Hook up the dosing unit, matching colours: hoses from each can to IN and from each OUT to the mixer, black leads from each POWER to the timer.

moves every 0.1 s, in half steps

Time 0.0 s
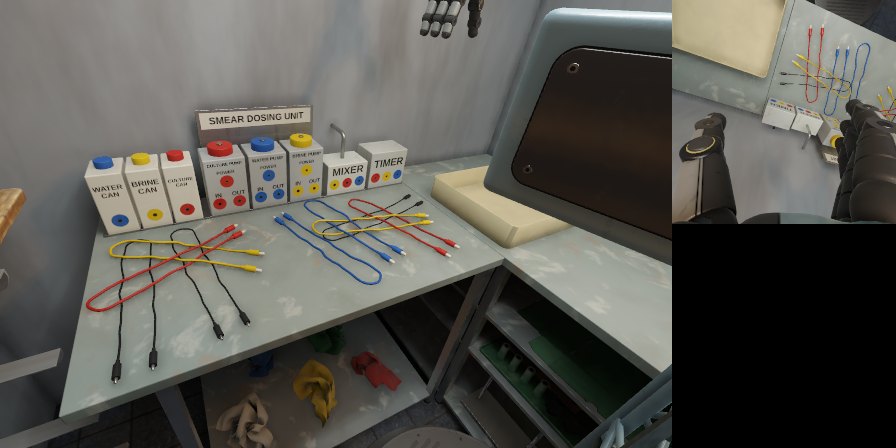C535 R582509480500600500426500433152t500408676i530590678m500590678r470590678e595380382

hold
Ri500503499r500503499
Ri500513494r500513494
Ri500520490r500520490
Ri500528482r500528482
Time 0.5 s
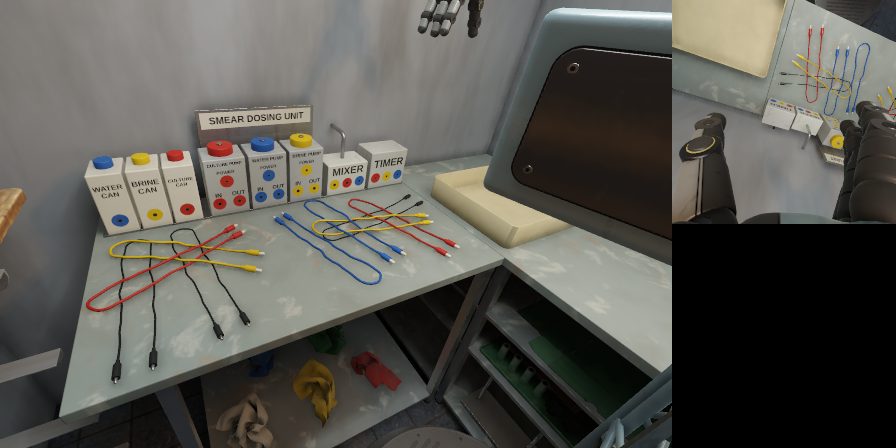C535 R582509480500600500426500433152t500408676i530605671m500590678r470605671e595380382

Ri500522485r500522485
Ri500515489r500515489
Ri500507494r500507494
hold
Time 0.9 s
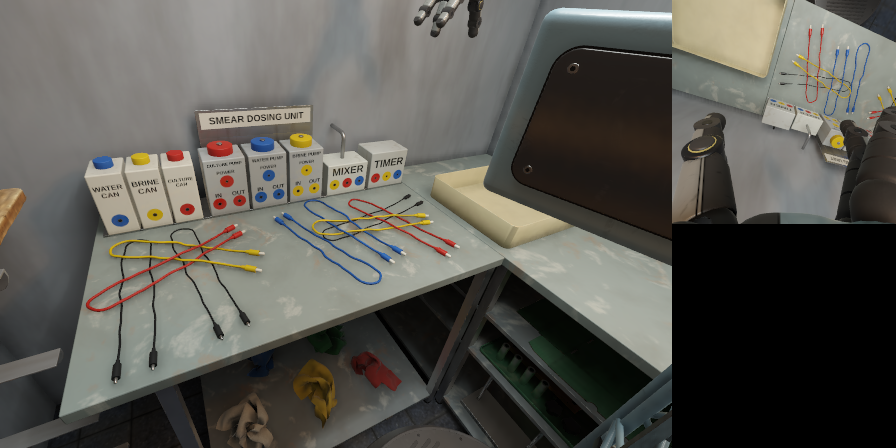C535 R582509480500600500426500433152t500407676i530623659m500590678r470623659e595380382

hold
R489500495t500504500m500497500
R473500486t500507500m500493500
R464498479t500510500m500490500
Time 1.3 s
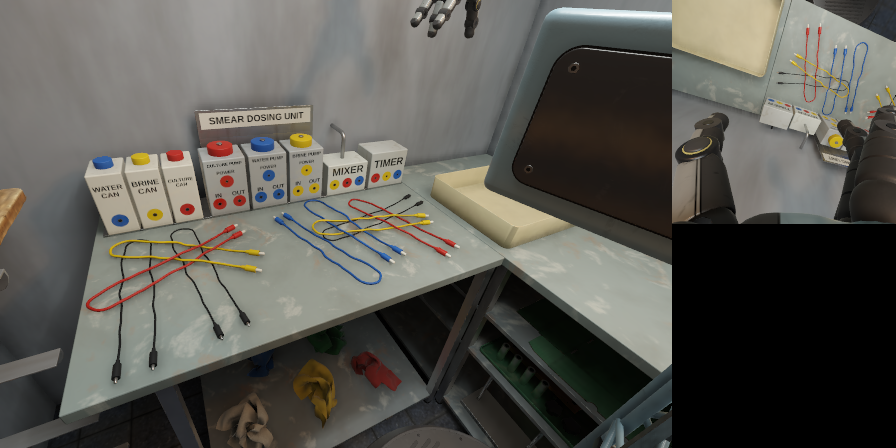C535 R578509478500600500426500433149t500413676i530620661m500585679r470620661e594379381

R463498479t500511500m500490500
R472500483t500510499m500490499
R486500492t500508499m500490499
R494500498t500506499m500489499
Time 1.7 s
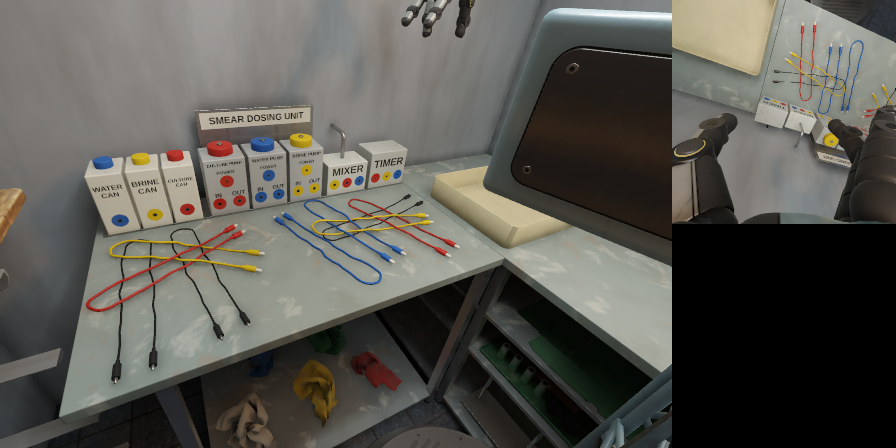C535 R573509476500600500426500433124t500424676i530620661m500571678r470620661e591377379

R498500499t500506500m500489500
Rt500507500m500489500
Rt500508500m500489500
Rt500508500m500489500
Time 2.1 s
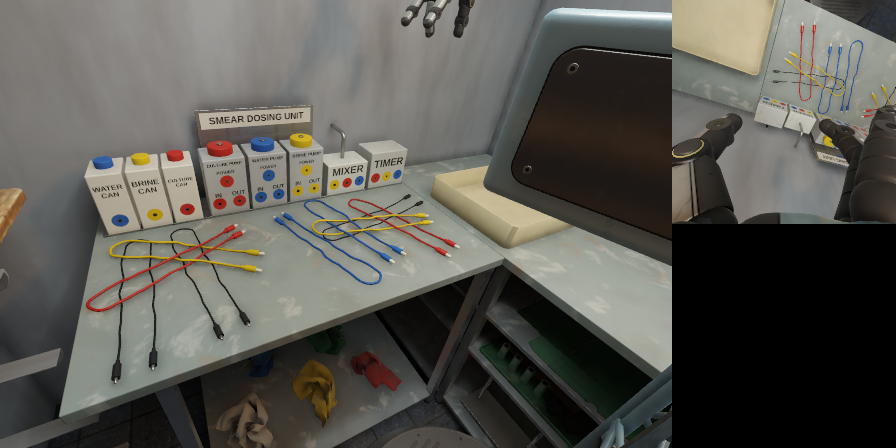C535 R573509476500600500426500433104t500431676i530620661m500558678r470620661e591378379

Rt500509500m500489500
Rt500509500m500488498
Rt500509500m500488493
Rt500509500m500488488
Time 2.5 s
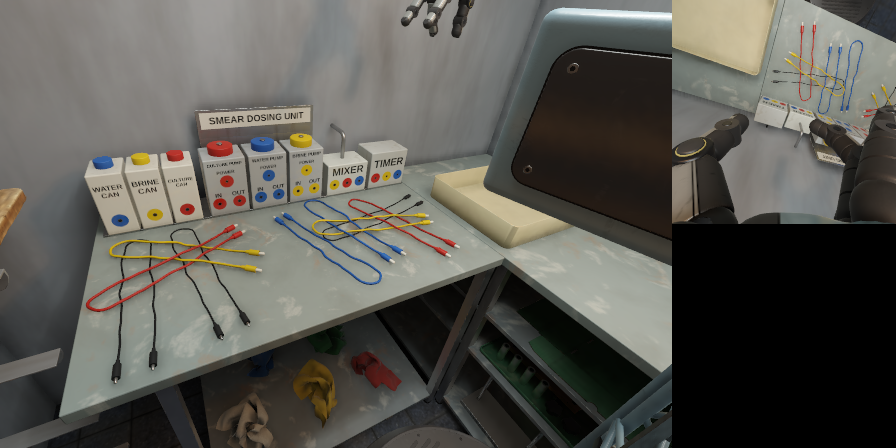C535 R573509476500600500426500433083t500439676i530620661m500545675r470620661e591378379

Rt500509500m500489485
Rt500509500m500490489
Rt500509496m500490494
Rt500510491m500490498
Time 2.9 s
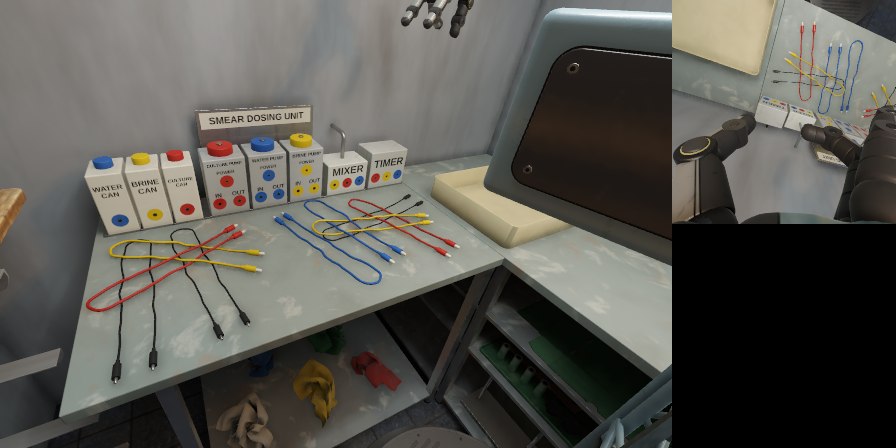C535 R573509476500600500426500433056t500451674i530620661m500530660r470620661e591378379

Rt500511486m500490499
Rt500511485m500495500
Rt500511489m500495500
Rt500509494
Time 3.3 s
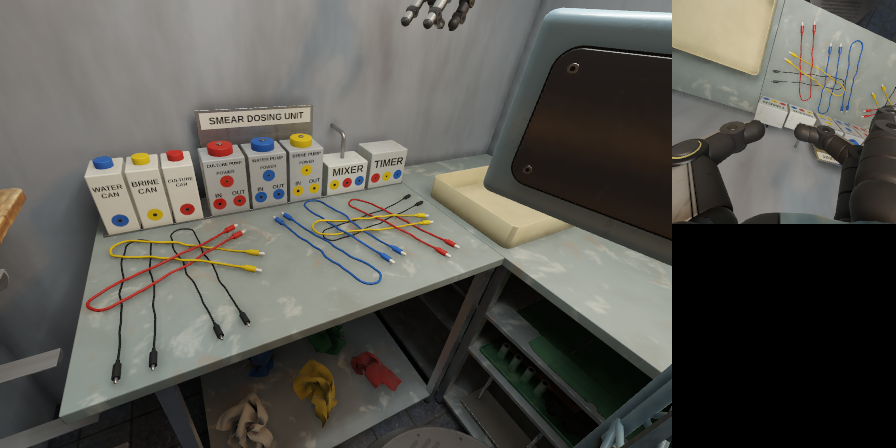C535 R573509476500600500426500433033t500466658i530620661m500522660r470620661e591378379

Rt500507499
Rt500506501
Rt500505501
Rt500506500
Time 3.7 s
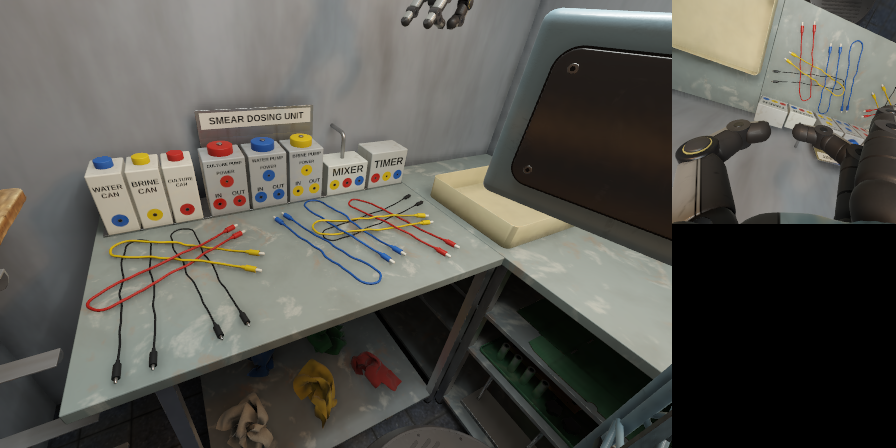C535 R573509476500600500426500433025t500472658i530620661m500521660r470620661e591378379

R499500498t500505500
R484514483499514498500t500505500m500499500
R463534462495536496500t500501499m500496499
R444552444492552493500t500499500m500499500
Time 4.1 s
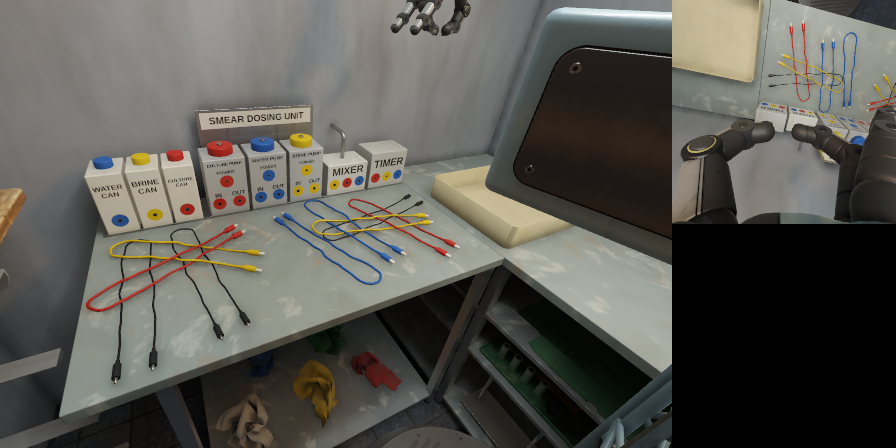C535 R568514470501600497415500448019t500476658i530620661m500519660r470620661e588377379

R434560433490562493500t500500499
R429566429491570495500t500505498i500502498m500493497r500502498
R428568427493574496500t500503500i500503497m500501500r500503497
R425568428494576498500
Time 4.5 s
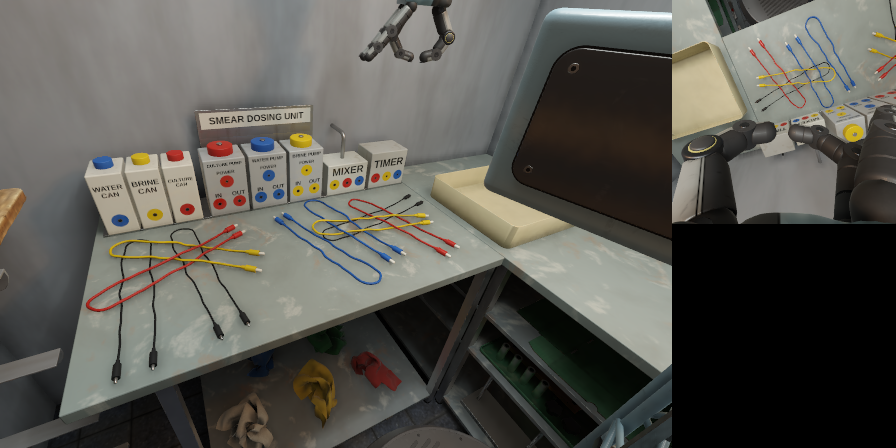C535 R552528454502599490400502498014t500479657i530619662m500516659r470619662e574379380

R423568429496576501500t500500501i500503497m500504502r500503497
R424568432498576501500
R424570434499578502500i500503497r500503497
R419570437499578504500i500503497r500503497
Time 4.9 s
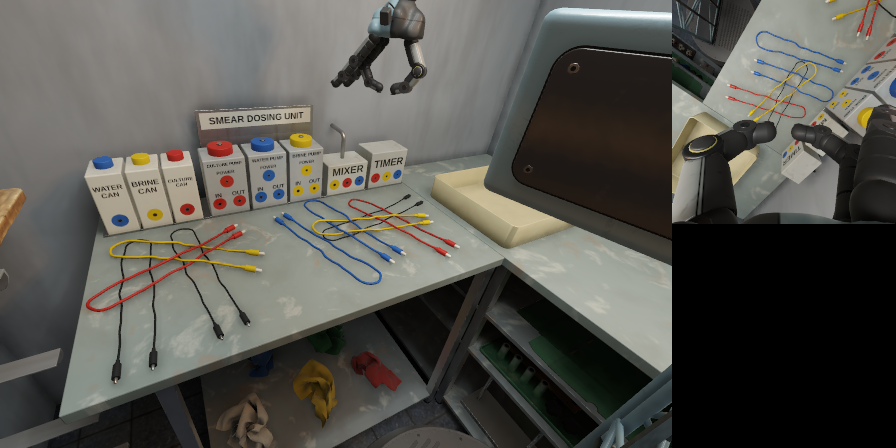C535 R537542442496599489412502548017t500478658i530617663m500519660r470617663e562382381

R416568438498578506500i500503497r500503497
R417570442501576504500r500504496
R413570447503574505500i500505496
R408570450505572506500i500506495r500506495
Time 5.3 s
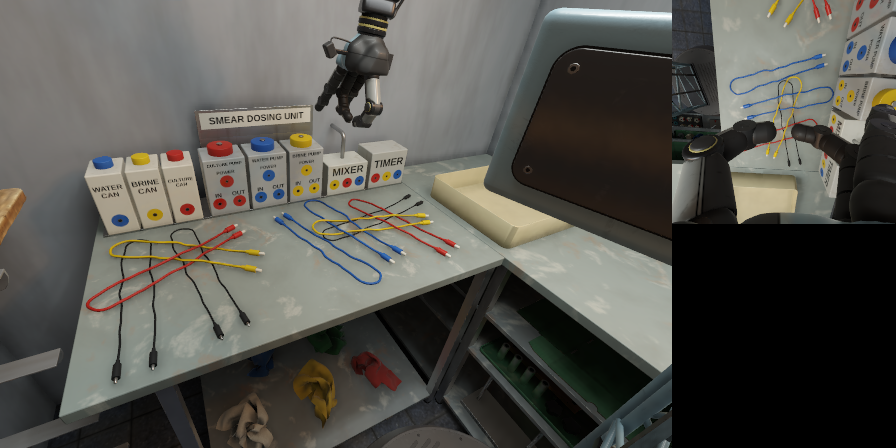C535 R516559428487599496460499592017t500478658i530617664m500519660r470615665e548387381

R407570454507570506500
R406570458509566505500i500505496
R402570463513564506500i500505496r500505496
R399570466517564507500r500505496
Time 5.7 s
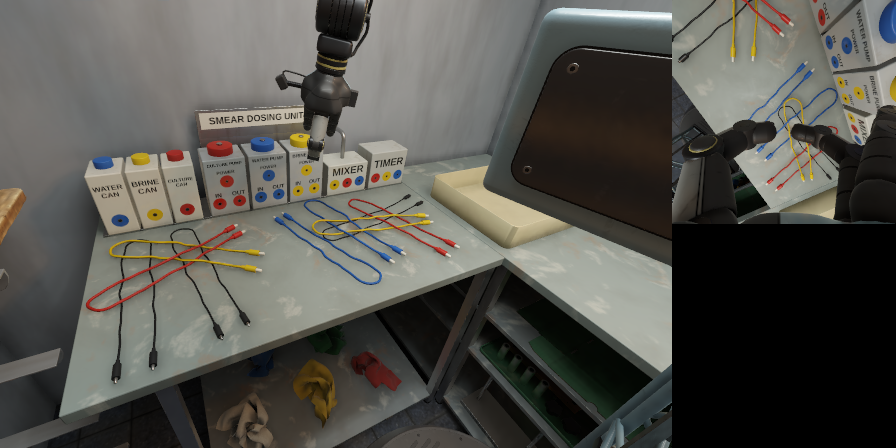C535 R495575420485598510510491599017t500478658i530621660m500519660r470619662e530396380

R398570470521562508500i500504496r500505496
R395568475524564509500r500505496
R394568479529566508500i500502498e403580476
R394566479533568510500e397590466
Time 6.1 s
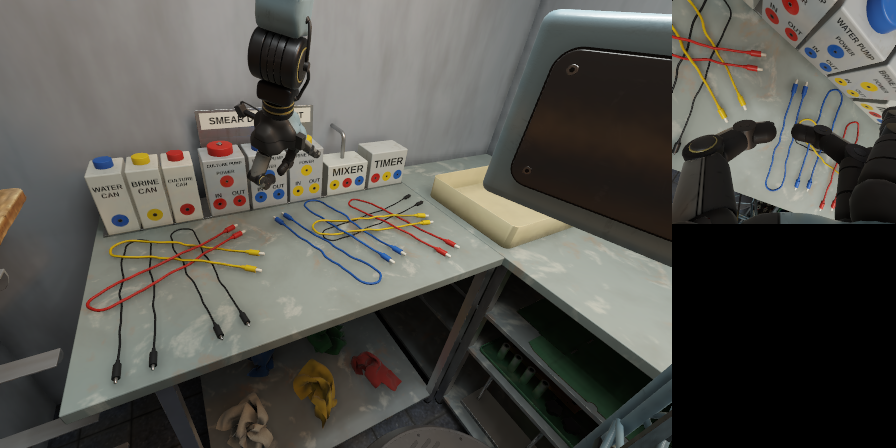C535 R473590415491594534556476579017t500478658i530624657m500519660r470623658e509411375

R399564483536570511500e393600454
R401560488536570513500r500502498
R407558489536568513500
R414552494532568511500
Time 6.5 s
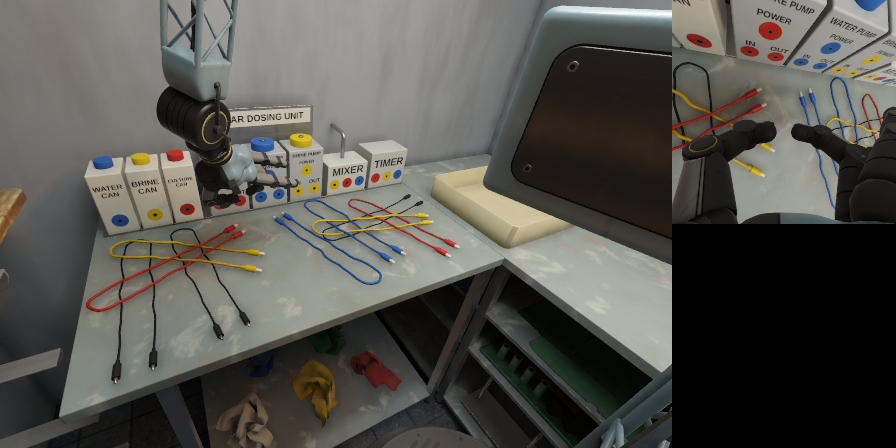C535 R455601413506583555587468539017t500478658i530625657m500519660r470623659e487434364

R422546496528566510500
R430540496524562511500
R440536499519560512500r500503497
R444532500515556513500
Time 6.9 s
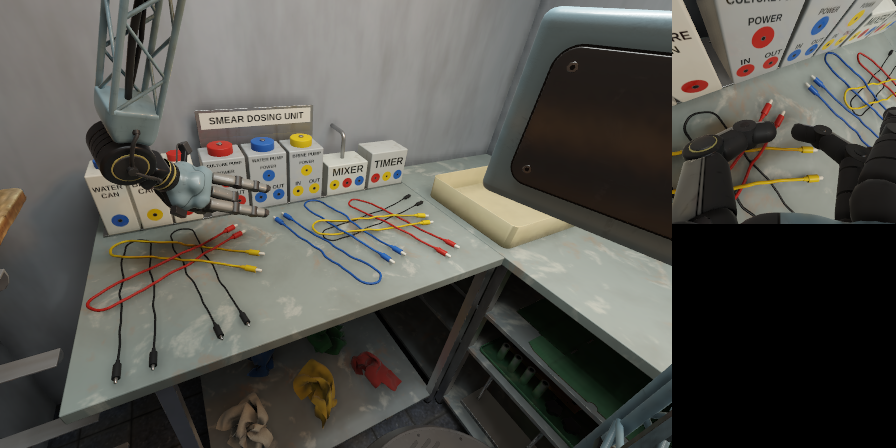C535 R440611413532573560595474481017t500478658i530625657m500519660r470623659e477458359

R449532502511552512500
R456530502509550511500
R462528503507548510500
R470528502505538510500
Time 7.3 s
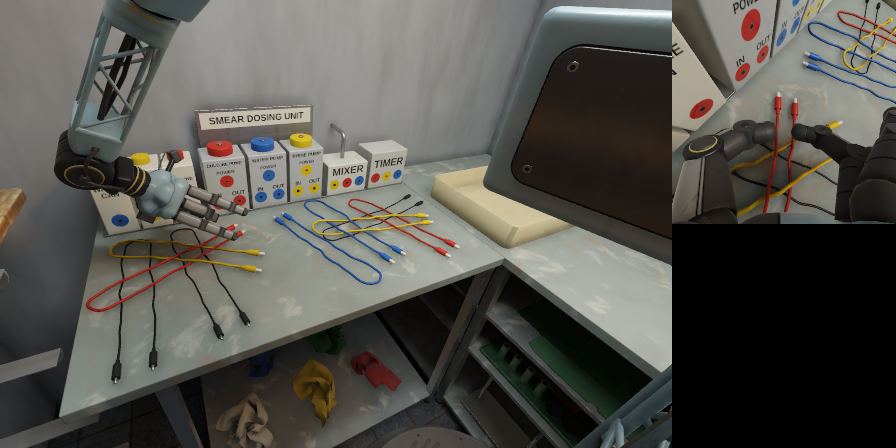C535 R431617412548573549582483446017t500478658i530625657m500519660r470622659e476481359

R482526503504526507500
R491518504503512505500
R495510503501504502500
hold
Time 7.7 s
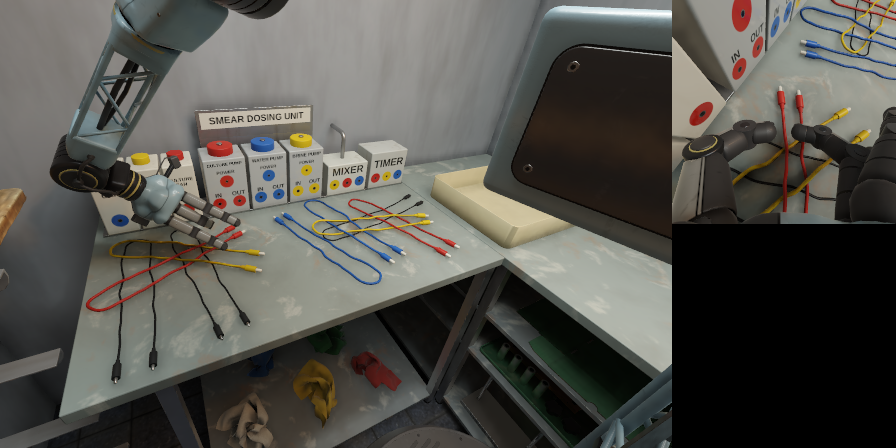C535 R429621412550574546577486438017t500478658i530625657m500519660r470622659e476492358

hold
hold
R513510514498498501500
R525522528493498502500
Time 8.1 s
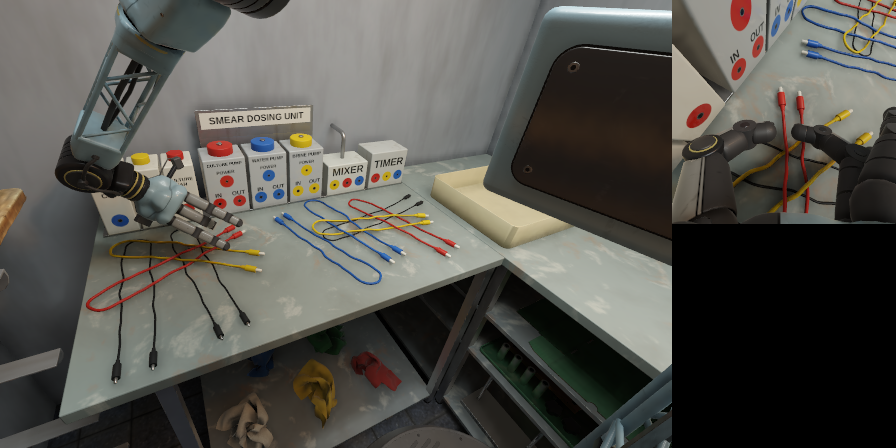C535 R430623414549574545578485439017t500478658i530625657m500519660r470622659e477491359

R532530539491498504500
R533532543493498504500
R529534536493498504500
R524534526493498502500
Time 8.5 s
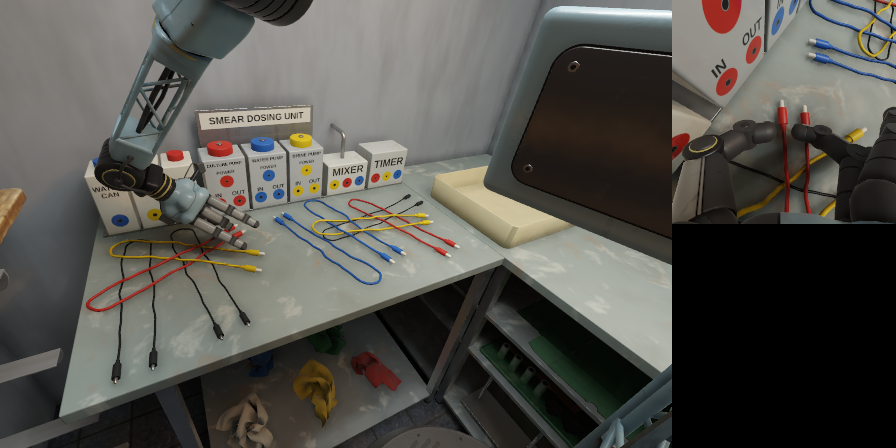C535 R437630422547578541579484441017t500478658i530625657m500519660r470622659e481493366

R513530514
R507526504499500502500
R502520499
R502516501
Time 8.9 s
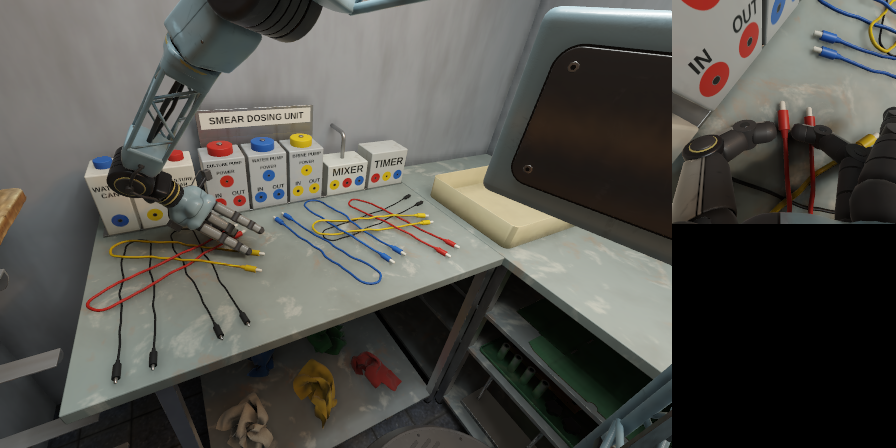C535 R438635423547579540579484441017t500479657i530625657m500519660r470623658e483498368

R500510500r500502498
Rr500502498
Rt500499501
Rr500502498
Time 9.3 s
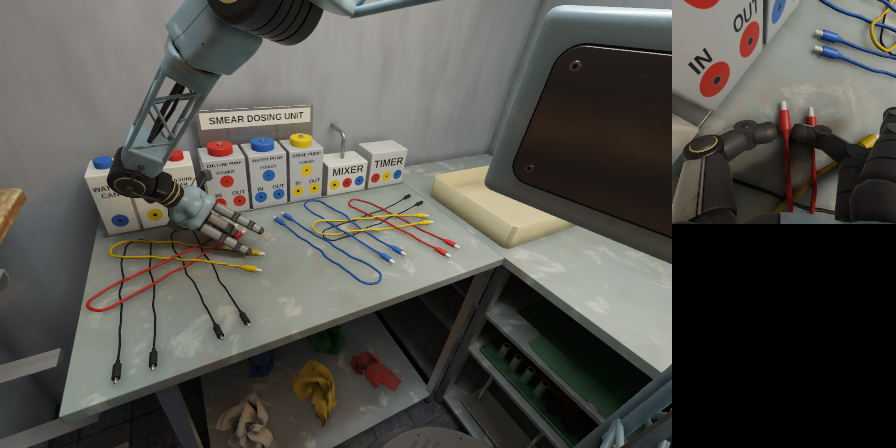C535 R438635424546579540579484441016t500479657i530625657m500519660r470624658e483499368

Rt500498502m500501500r500502498
Rr500499500
Rt500500502m500498500r500501498
Rt500504501m500495500r500501499
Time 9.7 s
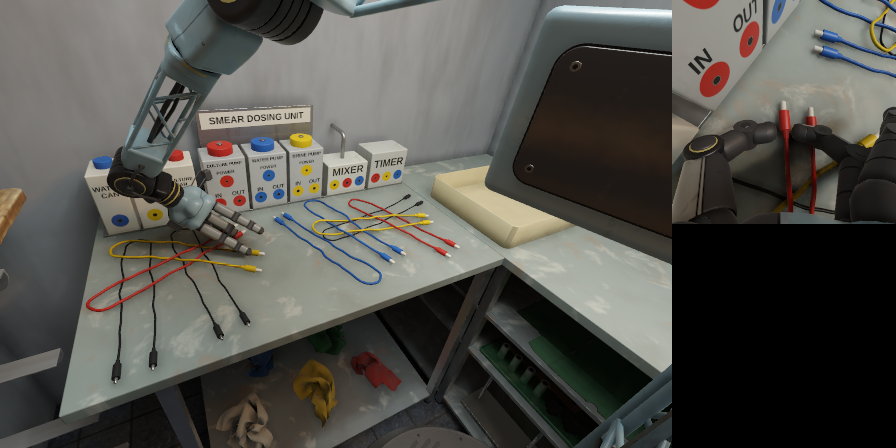C535 R438635424546579540579484441016t500479657i530625657m500519660r470623658e483499368

hold
Rm500495500
Rt500503501m500500501
Rt500498501m500499500
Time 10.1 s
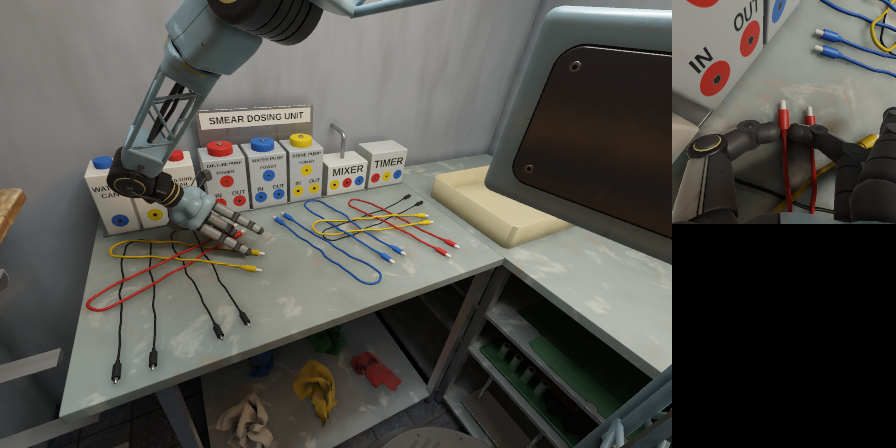C535 R438635423546579540579484441009t500483657i530625657m500515660r470624658e483499368

Rt500500499i500496503m500497498r500499501
Ri500493506m500496498r500495504
Rt500501500i500493506m500496498r500493506
Ri500492506m500497499r500492507
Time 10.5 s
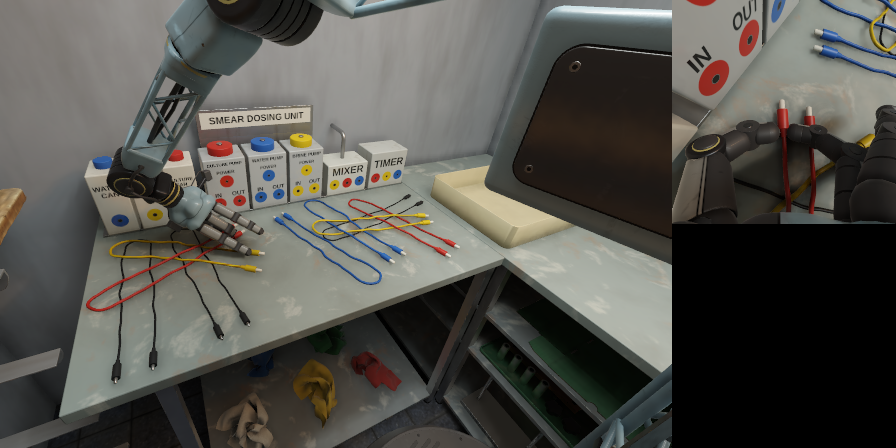C535 R438635423547579540579483441008t500482657i530618662m500514659r470622659e483499368

Ri500492506r500492506
Ri500492506
Ri500492505r500492506
Rr500493505
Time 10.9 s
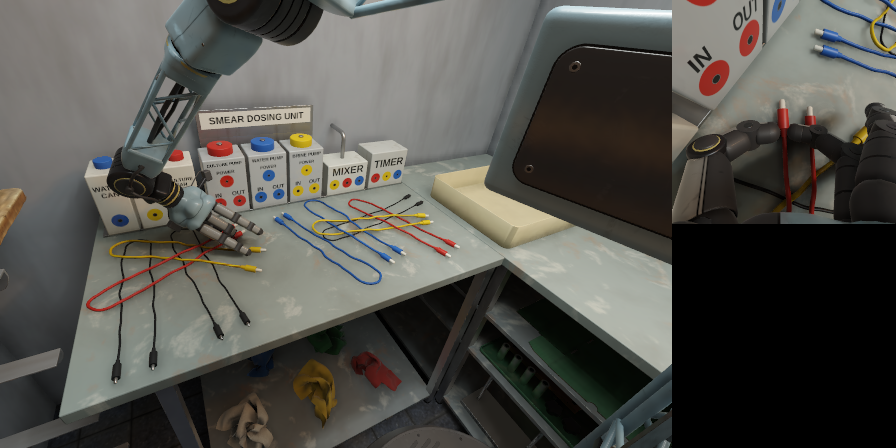C535 R438635423546579540579484441008t500483657i530608669m500514659r470615665e483499368

Rr500492505
Rm500498499r500496503
Rt500501500i500502499m500499500r500502499
Rt500499500i500503499m500501500r500503498
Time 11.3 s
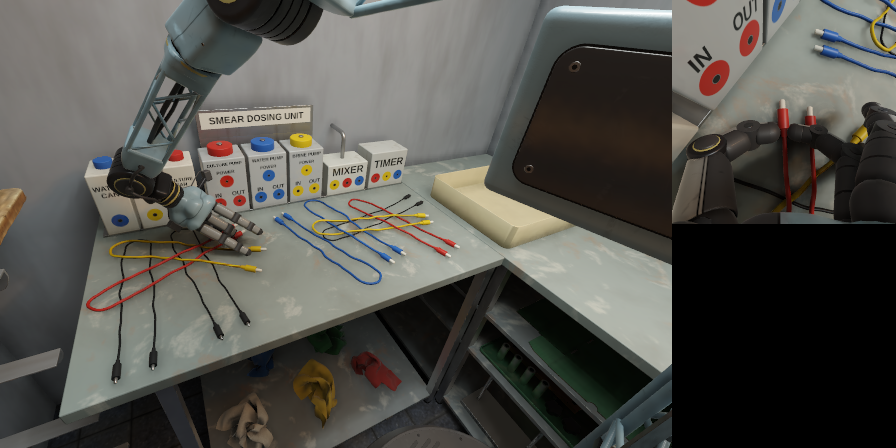C535 R438635423546579540579484441008t500483657i530607670m500514659r470613667e483499368

hold
Rt500498500m500502500r500502499
Rt500497500r500501499
Rt500495501m500504501
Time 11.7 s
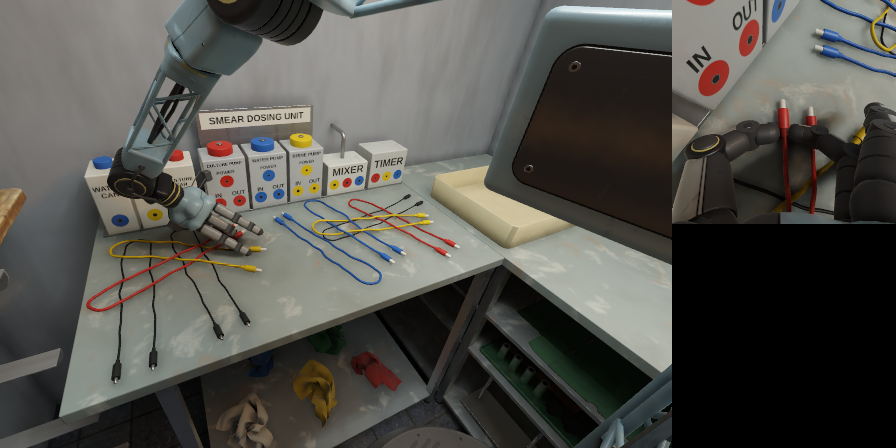C535 R438636423546579540579484441009t500482656i530610669m500515659r470616665e483499368

Rt500495501
Rt500495502m500504501
Rt500495502
Rt500495502m500503500
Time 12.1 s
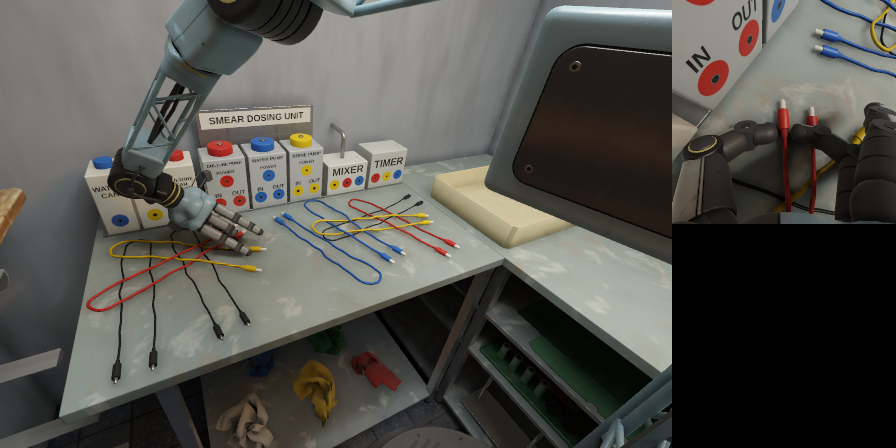C535 R438635423546579540579484441015t500480655i530609669m500518659r470615665e483499368

R500502500
Rt500495503
R498502499m500501501
Rm500500501
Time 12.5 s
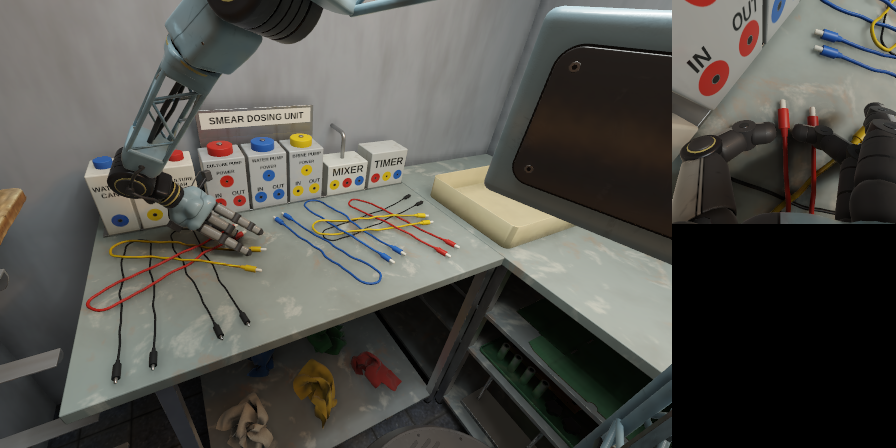C535 R438635423546579541579484441019t500478656i530609669m500520660r470615665e483498368

R498504499t500497503m500499501
R501506498
R501508498m500499500
Rm500499500
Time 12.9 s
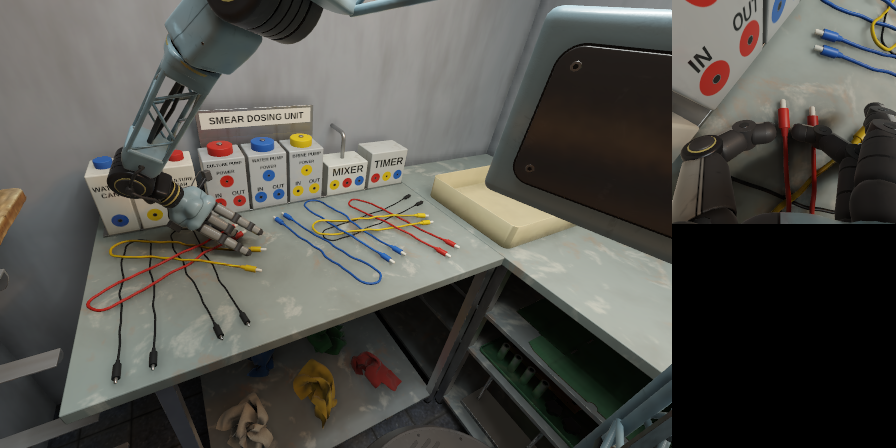C535 R438635423546579541579484441018t500478656i530609669m500519660r470615665e483499368

Rt500497503
Rm500499500
hold
hold
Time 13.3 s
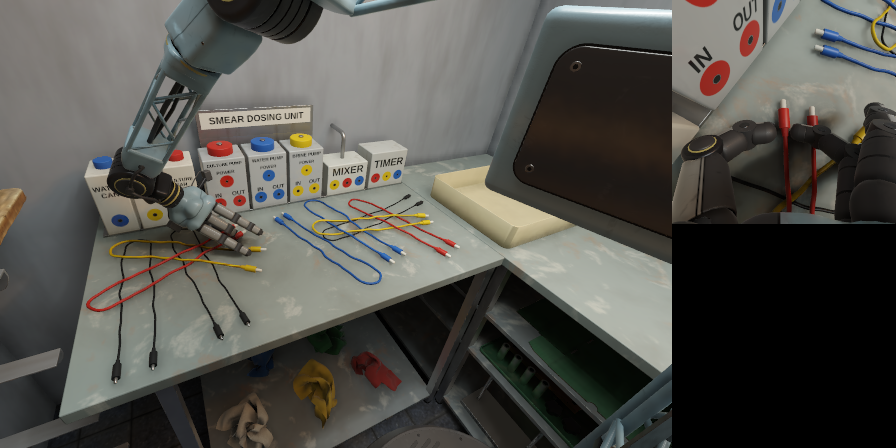C535 R438635423546579541579485441016t500479656i530609669m500518660r470615665e483498368

Rt500501503i500515488m500497501r500510492
Rt500503502m500496501
Rt500503501m500495500
Rt500504501m500495500
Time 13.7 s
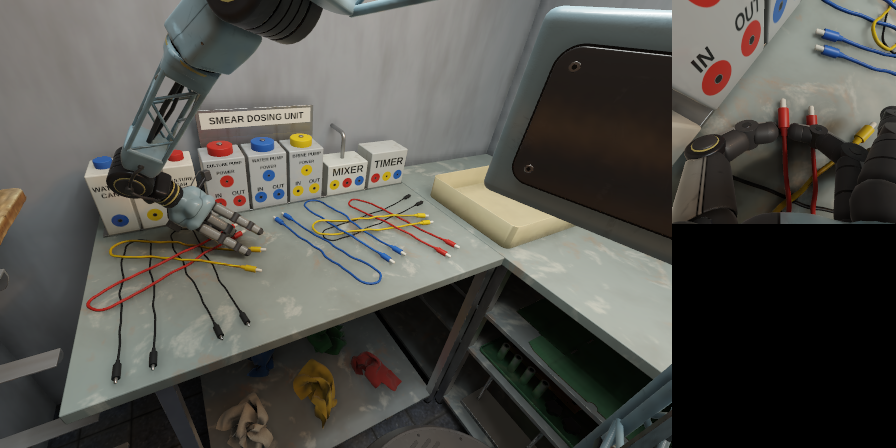C535 R438635423546579541579485441010t500481657i530623658m500514660r470624657e483499368

Rm500495500
Rt500503501m500495500
Rt500499500m500497498r500499501
Rt500500499i500494505m500496496r500496504
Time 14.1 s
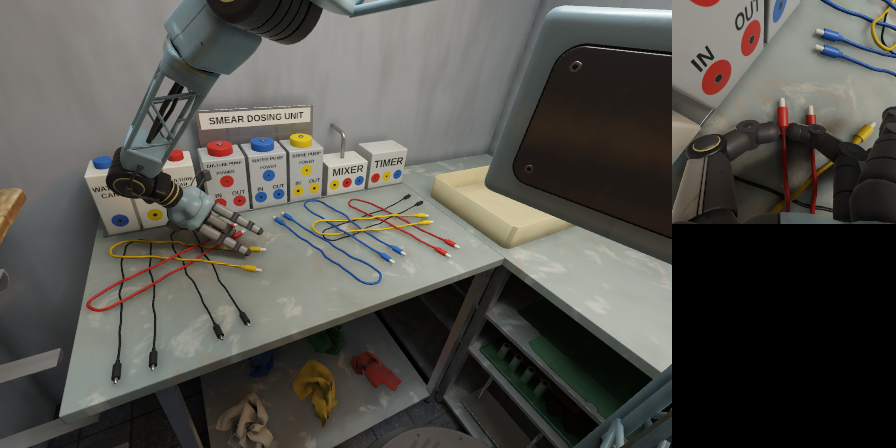C535 R438635423546579541579484441007t500482658i530624657m500513661r470625657e483499367

Ri500493506r500493506
Rt500502500i500492506m500495498r500492506
Ri500492506r500494505
Ri500492506r500493505
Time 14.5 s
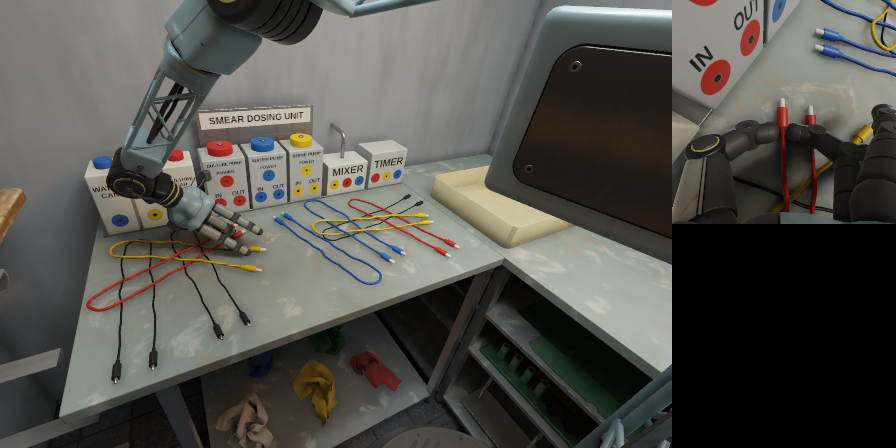C535 R438635423546579541579484441008t500482657i530614665m500513660r470617664e483499367

Ri500492505r500493505
R502498499t500507497i500495503m500487493r500497502
R502480499t500515492i500497502m500476484r500497502e494472500
R500460500500498500500t500521487i500496503m500468476r500495503e491450502
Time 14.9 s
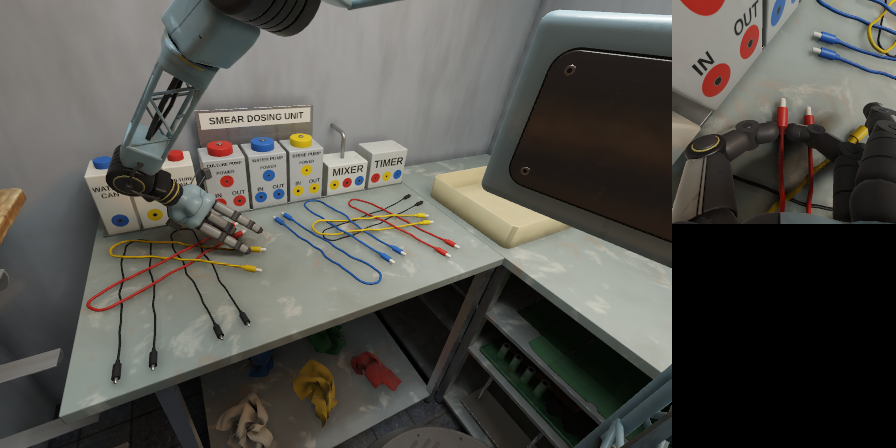C535 R438633423546579541579484441007t500481658i530608669m500512660r470612667e483496368

R499446498500496500500t500519488i500492505m500471479r500492505
R496446493500488500500t500518489i500492505m500475483r500492505
R491458487500476500500t500515491i500492504m500480488r500492505
R482470482500464500500t500514492i500494503m500481489r500492504
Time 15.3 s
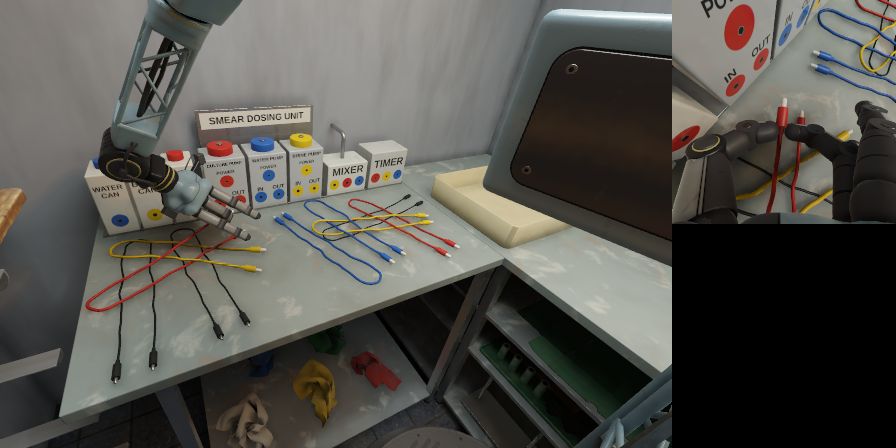C535 R436623421540579547587484453006t500481659i530599675m500511660r470602673e481481368

R474484482500452500500t500515491m500479487
R468492487499444502500t500518489i500497501m500475484
R468496489499440502500t500520487m500472480r500497501
R467498490499440502500t500522485i500498500m500469477r500497501
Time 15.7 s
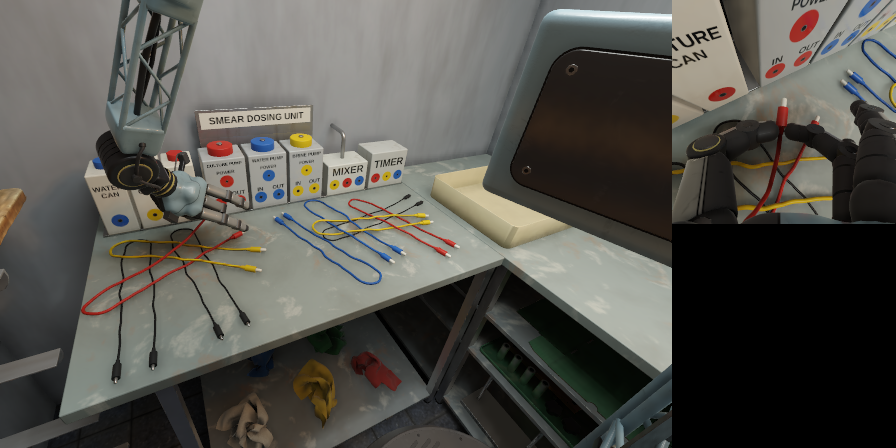C535 R429621419517579559599485493006t500481660i530595676m500511660r470596676e478469363

R465502492499440502500t500525482i500499500m500465472e486464469
R464508494499444502500t500527480m500463469
R463516499498450501500
R465522506498460501500t500528480m500463469
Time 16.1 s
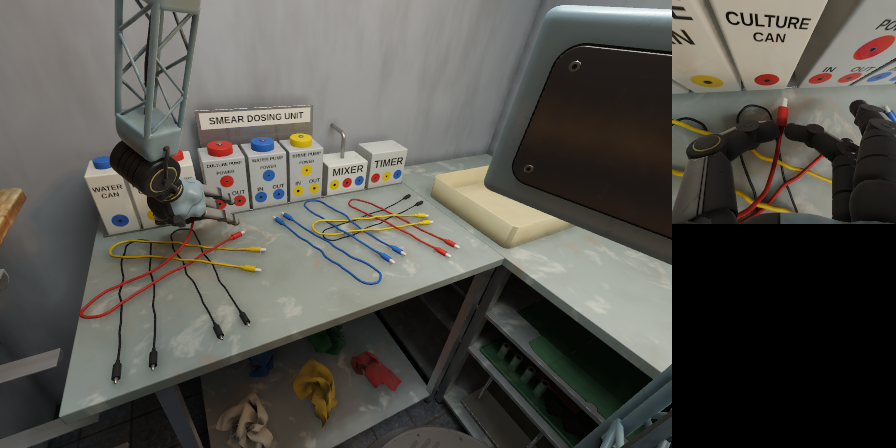C535 R420623418492580559594485532006t500481660i530594676m500511660r470595676e476465358

R469520514499474502500t500528479
R477516514501486502500
R487508509
R494502507t500527480m500463470r500499500
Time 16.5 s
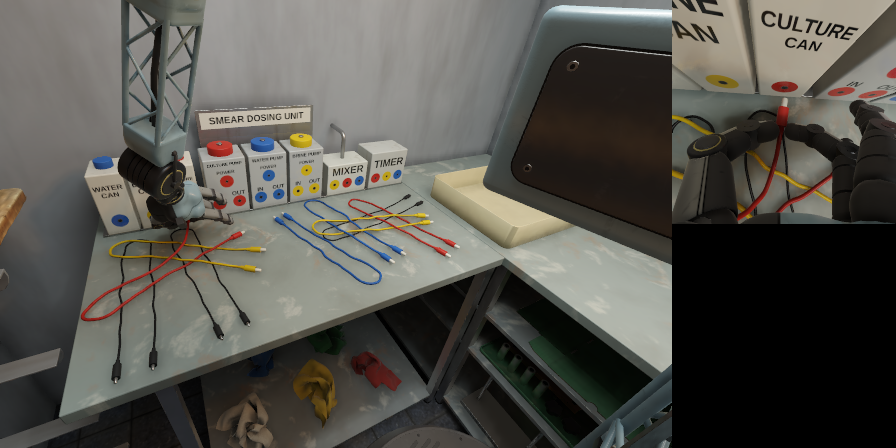C535 R416626420486580559590486541006t500482660i530594676m500511661r470595676e476468358

Rt500524483i500496502m500466475r500496502
Rt500521485i500492503m500470479r500491503
Rt500519488i500492503m500475484r500492503
Rt500516489i500497501m500478486r500497501
